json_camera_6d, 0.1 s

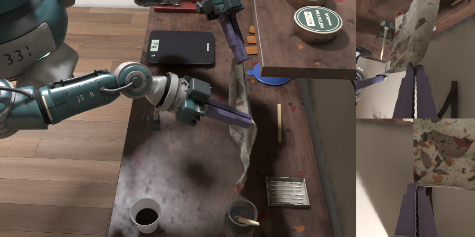R 125 3 703, 89 30 35, 1 -76 65, 2. L 140 -138 822, 34 94 1, 82 -30 49, 3. Camera 790, -1 -65 -76
{"right": {"position": [0.125, 0.003, 0.703], "rotation": [-0.460, 0.574, 0.678, 0.006, -0.761, 0.648], "gripper": 0.002}, "left": {"position": [0.140, -0.138, 0.822], "rotation": [-0.465, 0.161, 0.870, 0.818, -0.297, 0.492], "gripper": 0.003}}

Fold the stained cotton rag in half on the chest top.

{"right": {"position": [0.125, 0.003, 0.703], "rotation": [-0.460, 0.574, 0.678, 0.006, -0.761, 0.649], "gripper": 0.004}, "left": {"position": [0.140, -0.138, 0.822], "rotation": [-0.465, 0.161, 0.870, 0.818, -0.297, 0.492], "gripper": 0.005}}
